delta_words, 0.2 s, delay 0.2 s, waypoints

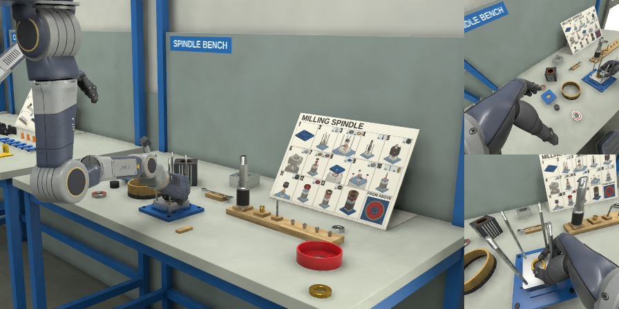R -171 483 1558, -21 71 67, 95 0 30, 8, tips 15 30 124, 16 62 125, 6 45 64, -10 43 57, -21 41 52. L -506 229 1797, 18 94 -29, -86 0 -52, 96, tips 15 12 123, 21 -106 124, 4 -106 125, -13 -107 122, -28 -104 102. Base. Camera 1382, 0 22 98, 100 -1 0

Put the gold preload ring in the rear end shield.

R right 0 tipaway 0 open 8t500494500i500507500m500499506r500499505l501498507 L right 1 B500500500
